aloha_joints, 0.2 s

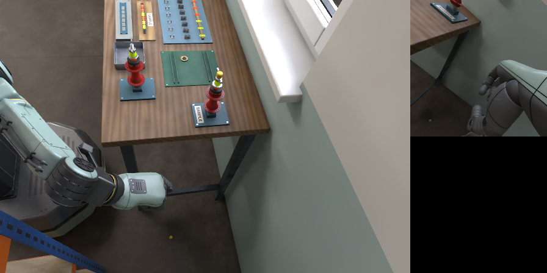R joints 57 22 75 31 -76 -59, 493 -425 758, 0 0 -100, 100 0 0, 14, tips 22 33 128, 23 80 130, 8 52 90, -13 48 80. Torso joints 635. Base. Camera 499 -666 1467, 23 48 -85, 96 -24 13
[0.995, 0.383, 1.302, 0.549, -1.331, -1.028, 0.12, 0.022, 0.033, 0.128, 0.023, 0.080, 0.130, 0.008, 0.052, 0.090, -0.013, 0.048, 0.080, 0.635, 0.000, 0.000, 0.000]

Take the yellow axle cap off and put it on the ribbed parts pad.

[0.995, 0.383, 1.316, 0.547, -1.343, -1.021, 0.13, 0.022, 0.033, 0.128, 0.023, 0.079, 0.130, 0.008, 0.052, 0.090, -0.013, 0.049, 0.079, 0.610, 0.000, 0.000, 0.000]
